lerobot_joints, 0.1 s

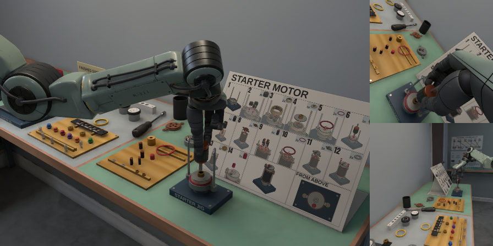R joints 1 42 65 38 -102 -76, 710 110 152, 0 0 -100, 9 100 0, 24, tips 20 34 148, 31 77 149, 8 78 150, -13 52 68. Torso joints 733. Base. Camera 764 -689 580, -10 90 -42, 99 11 -1
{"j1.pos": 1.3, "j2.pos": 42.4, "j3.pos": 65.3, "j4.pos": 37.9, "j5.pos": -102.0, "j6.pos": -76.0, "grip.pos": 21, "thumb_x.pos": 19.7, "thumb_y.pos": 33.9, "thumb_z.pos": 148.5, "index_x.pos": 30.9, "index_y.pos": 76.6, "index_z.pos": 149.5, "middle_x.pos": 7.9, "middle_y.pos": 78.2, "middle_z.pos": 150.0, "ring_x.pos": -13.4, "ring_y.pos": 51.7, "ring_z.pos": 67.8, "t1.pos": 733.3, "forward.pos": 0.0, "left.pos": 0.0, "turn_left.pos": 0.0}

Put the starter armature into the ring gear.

{"j1.pos": 1.3, "j2.pos": 42.1, "j3.pos": 65.6, "j4.pos": 38.0, "j5.pos": -101.6, "j6.pos": -76.3, "grip.pos": 8, "thumb_x.pos": 20.8, "thumb_y.pos": 51.5, "thumb_z.pos": 143.5, "index_x.pos": 29.6, "index_y.pos": 68.9, "index_z.pos": 147.4, "middle_x.pos": 7.6, "middle_y.pos": 68.3, "middle_z.pos": 146.8, "ring_x.pos": -13.4, "ring_y.pos": 51.8, "ring_z.pos": 67.8, "t1.pos": 733.4, "forward.pos": 0.1, "left.pos": 0.0, "turn_left.pos": 0.0}
